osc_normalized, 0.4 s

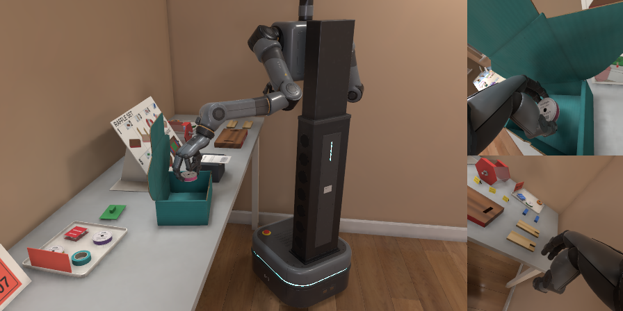R 390 -78 152, 0 1 -100, 76 64 0, 50, tips 17 14 124, 27 80 125, 6 80 124, -13 40 67. L -228 697 107, -1 2 -100, 20 -98 -2, 49, tips 17 -15 123, 27 -80 124, 6 -81 125, -14 -42 57. Base. Camera -1315 1121 622, 82 -45 -36, -49 -87 -2

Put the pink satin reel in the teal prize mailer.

[0.000, 0.000, 0.000, 0.000, 0.000, 0.000, -0.05, 0.000, 0.000, 0.000, 0.000, 0.000, 0.000, 0.000, 0.000, 0.000, 0.000, 0.000, 0.000, -0.006, 0.026, -0.367, -0.006, -0.016, -0.001, 0.28, 0.000, 0.000, 0.000, 0.000, 0.000, 0.000, 0.000, 0.000, 0.000, 0.000, 0.000, 0.000, 0.000, 0.000, 0.000]
